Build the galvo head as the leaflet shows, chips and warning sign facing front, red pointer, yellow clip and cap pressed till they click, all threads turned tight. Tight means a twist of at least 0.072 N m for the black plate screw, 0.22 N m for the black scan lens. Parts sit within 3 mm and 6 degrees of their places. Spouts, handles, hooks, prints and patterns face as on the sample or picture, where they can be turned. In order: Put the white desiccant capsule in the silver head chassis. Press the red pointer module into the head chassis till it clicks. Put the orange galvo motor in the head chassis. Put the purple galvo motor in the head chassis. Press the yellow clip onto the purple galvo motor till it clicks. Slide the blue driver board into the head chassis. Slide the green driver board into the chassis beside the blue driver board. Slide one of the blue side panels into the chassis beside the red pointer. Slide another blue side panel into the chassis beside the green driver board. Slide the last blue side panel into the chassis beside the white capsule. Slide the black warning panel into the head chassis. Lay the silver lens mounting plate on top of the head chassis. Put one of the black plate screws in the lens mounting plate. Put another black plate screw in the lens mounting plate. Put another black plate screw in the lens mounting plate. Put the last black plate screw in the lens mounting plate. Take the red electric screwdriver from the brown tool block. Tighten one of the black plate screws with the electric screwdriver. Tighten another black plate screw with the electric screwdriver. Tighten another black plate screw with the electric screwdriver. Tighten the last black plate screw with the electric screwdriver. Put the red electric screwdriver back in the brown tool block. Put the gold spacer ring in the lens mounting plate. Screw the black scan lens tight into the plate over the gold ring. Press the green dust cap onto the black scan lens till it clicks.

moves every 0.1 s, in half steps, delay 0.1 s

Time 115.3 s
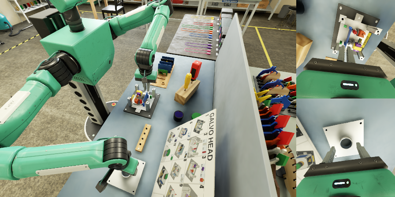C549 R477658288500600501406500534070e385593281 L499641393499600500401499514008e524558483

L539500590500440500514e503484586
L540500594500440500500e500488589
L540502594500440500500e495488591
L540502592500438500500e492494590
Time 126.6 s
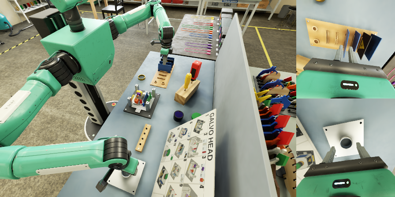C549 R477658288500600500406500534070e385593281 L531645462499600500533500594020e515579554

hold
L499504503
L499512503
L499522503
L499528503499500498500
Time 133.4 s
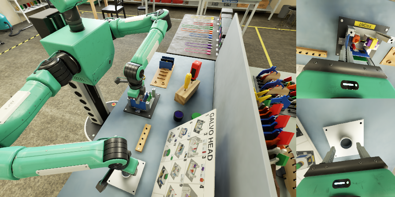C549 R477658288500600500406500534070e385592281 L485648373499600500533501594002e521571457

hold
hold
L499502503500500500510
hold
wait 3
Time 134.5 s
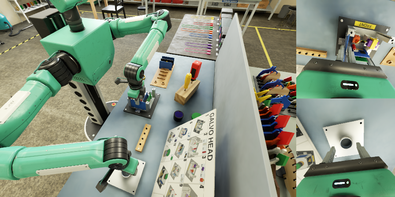C549 R477658288500600500406500534070e385592281 L485647373499600500533501594012e521571458

L499462503e492474501
L499466504e497486503
L501480508
L508492523
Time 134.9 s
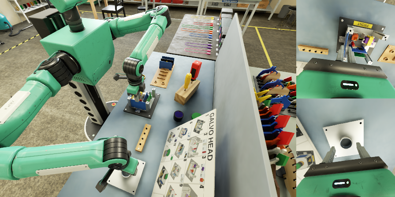C549 R477658288500600500406500534070e385592281 L485641374499600500533501594012e520567459

L516496539
L526498561
L537498580
L542498591
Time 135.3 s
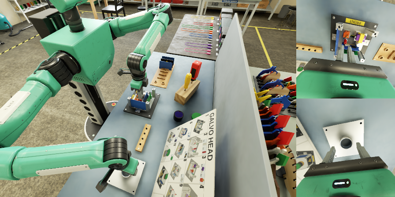C549 R477658288500600501406500534070e385592281 L491641385499600499533501594012e525566472

L543500595e519494593
L543500595502500499508e516498596
L543498595e513504600
L543498595e507506602
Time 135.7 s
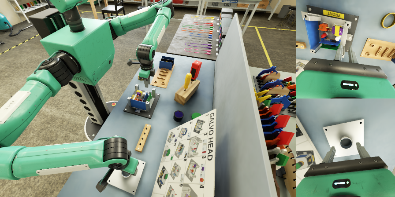C549 R477658288500600501406500534070e385592281 L502641408500600499533501594020e528566494

L545498596500500500500e499506604
L545498596
L545498596
L544500597
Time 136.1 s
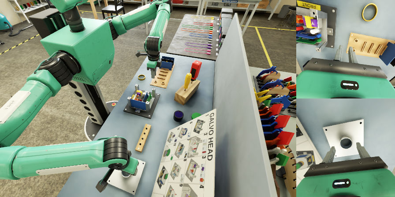C549 R477658288500600500406500534070e385593281 L512641426500600499533501594020e527568518

L543500595e477514602
L545498594e471512596
L545498594e467516591
L545500596e462520590
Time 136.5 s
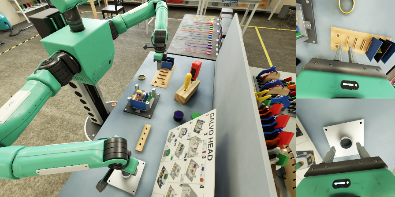C549 R477658288500600500406500534070e385593281 L523641449500600499533501594020e521572540

L545498594e459522587
L541502589e460524576
L534512577e465524562
L527516558e474520541
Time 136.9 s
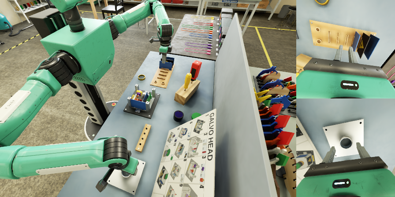C549 R477658288500600500406500534070e385593281 L531642466500600499533501594020e512577557

L516516539e485512523
L507510521e493508511
hold
hold
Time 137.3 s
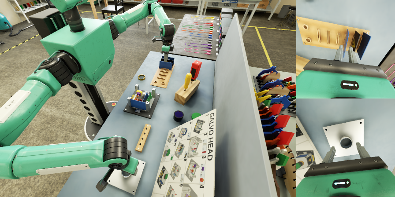C549 R477658288500600500406500534070e385593281 L534645471500600499533501594020e509579561

hold
L498500501
hold
hold
hold
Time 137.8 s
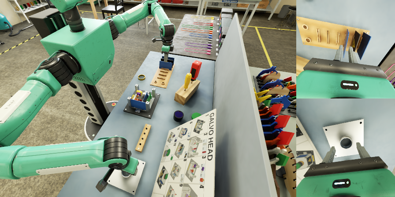C549 R477658288500600500406500534070e385593281 L534645471500600499533500594020e509579561

L498504501
L498512501
L498522501
L498528501
L499524503
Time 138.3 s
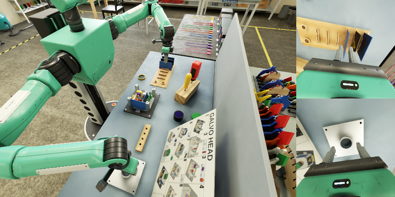C549 R477658288500600500406500534070e385593281 L534648471500600500533500594020e510581561

L499516503
hold
L498502501500500500480
hold
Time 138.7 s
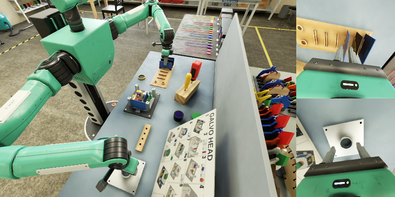C549 R477658288500600500406500534070e385593281 L534652471500600500533500594019e510582561

hold
hold
L499496503
L499488503
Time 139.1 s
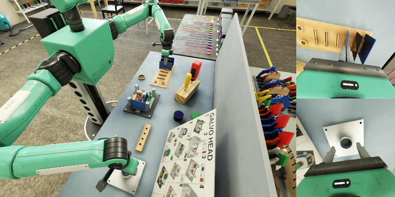C549 R477658288500600500406500534070e385593281 L534652471500600499533501594002e510582561

L499476503
L498456501
L497438499500498500500e497474497
L495434487500492500500e502468489
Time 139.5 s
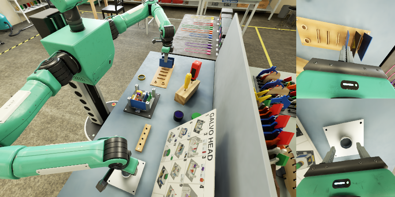C549 R477658288500600500406500534070e385593281 L534643471500600499532501595002e509578561

L489440470500484500500e512468474
L481458447500474500500e526470454
L475472426500462500500e536468436
L471482413500454500500e541466419
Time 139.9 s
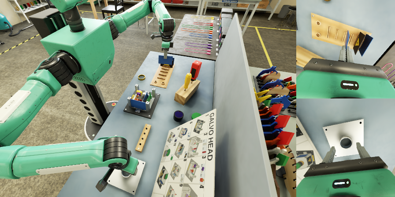C549 R477658288500600500406500534070e385593281 L529633457500600500509500600002e514571552

L468486405498452501500e539464409
L464486400498450501500e537464402
L464488400498448501500e532468399
L467488402498448501500e525470398
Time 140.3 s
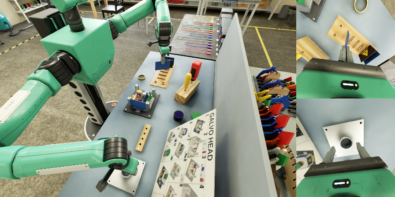C549 R477658288500600500406500534070e385593281 L523631438499600500476500597002e522563531

L467486403497450499500e518470396
L465486404499450498500e511470396
L467488403500448500500e504472394
L467488403498448501500e499476396
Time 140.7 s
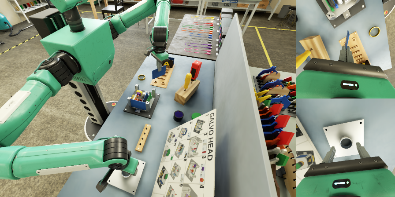C549 R477658288500600500406500534070e385593281 L515628413499600500437499577002e524556508

L467486403497450499500e493478398
L467486403497450499500e486478397
L469488407498450501500e483484400
L470496417498456501500e482490409
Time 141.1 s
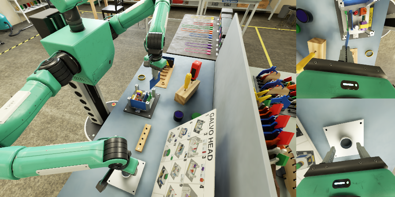C549 R477658288500600500406500534070e385593281 L507626392499600500413499549002e521551485

L475504430498464501500
L484510455497474499500
L491510476499484498500
L495504491
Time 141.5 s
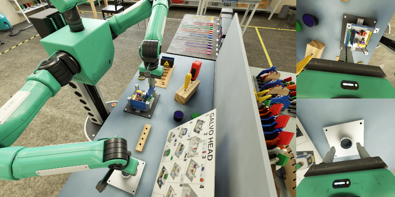C549 R477658288500600500406500534070e385592281 L504628382499600500406500534002e518550473

hold
hold
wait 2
L501504502
L500508500
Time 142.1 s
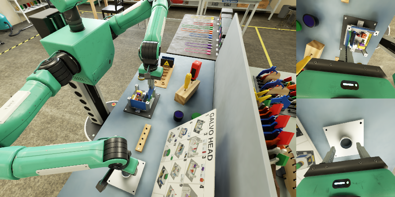C549 R477658288500600500406500534070e385592281 L504629382500600500406500533002e518551473

L498508501
L499506503
L499508503
L499508503
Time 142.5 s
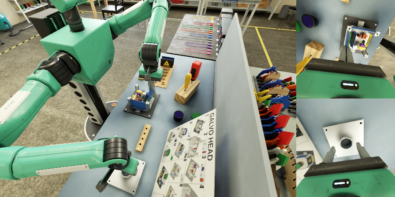C549 R477658288500600500406500534070e385592281 L504630382500600500406500533002e519552472

L499508503501500502500
L499508504
L499506504
L499500503
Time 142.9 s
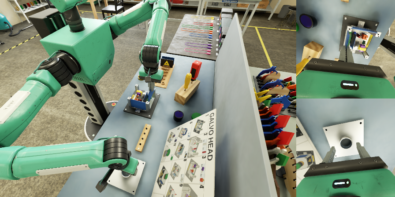C549 R477658288500600500406500534070e385592281 L504633382499600500406499533002e519553472

hold
hold
L499504503
L499514503
L499526503
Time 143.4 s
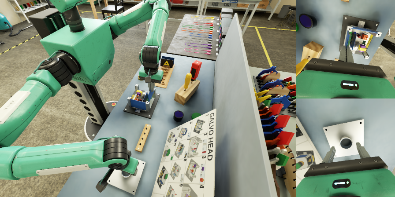C549 R477658288500600500406500534070e385592281 L504634382499600500406499533002e520554471

L499534503
L499538503
L499538503
L499536503e502514489
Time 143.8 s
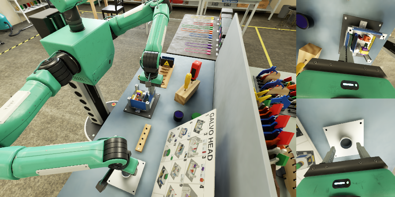C549 R477658288500600500406500534070e385592281 L504642382499600500406499533002e521558470

L499534504
L499524504
L499514504
hold
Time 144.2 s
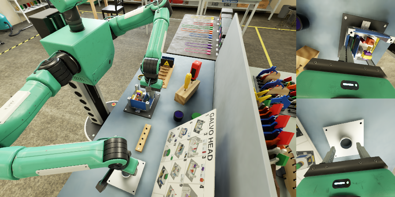C549 R477658288500600500406500534070e385592281 L504648382499600500406499533002e521560468

hold
L499502503500500500510
L499502503500500500508
hold
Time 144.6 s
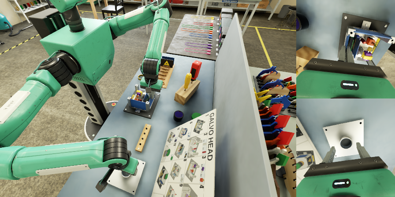C549 R477658288500600500406500534070e385592281 L504649382499600500406499533010e521560468

hold
L499490503
L499482503
L499472503
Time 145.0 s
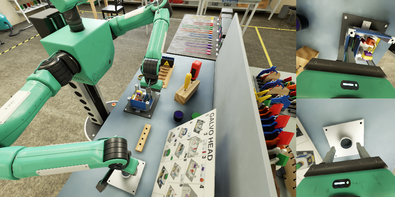C549 R477658288500600500406500534070e385592281 L504647382499600500406499533010e521559469

L499462503
L499466504
L501480508500498500500
L503490520500492500500
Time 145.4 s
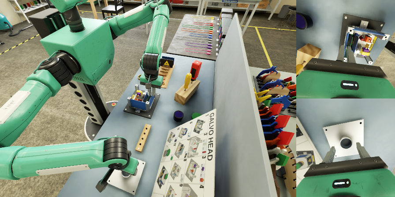C549 R477658288500600500406500534070e385592281 L504641382499600500406499533010e521557470

L508496535500486500500
L515498554500478500500
L520498572500472500500
L525498580500466500500e505482573
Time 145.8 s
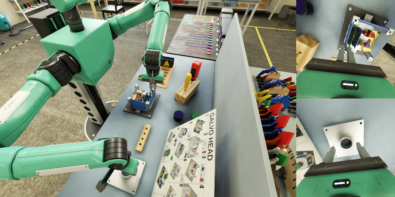C549 R477658288500600501406500534070e385592281 L508641393499600500402499518010e522554481

L527498586500464500500e502482576
L525498587500464500510e501486578
L525498587500464500500e499490579
L525498587500464500500e496492578
